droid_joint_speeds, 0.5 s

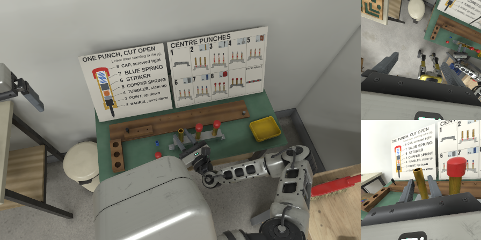R joints 55 47 -108 109 -53 -66 -59, 493 -138 112, 97 24 -4, 24 -97 0, 35. L joints 145 23 -129 50 -45 113 -161, 472 254 540, 0 0 -100, 0 -100 0, 110. Torso joints 467. Base. Camera 102 -10 1024, 44 -14 -89, -31 -95 0

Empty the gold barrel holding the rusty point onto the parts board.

[0.03, 0.04, 0.02, 0.08, 0.05, 0.01, -0.06, 1.00, 0.00, 0.00, 0.00, 0.01, 0.00, 0.00, 0.00, 0.00, 0.000, 0.000, 0.000, 0.000]
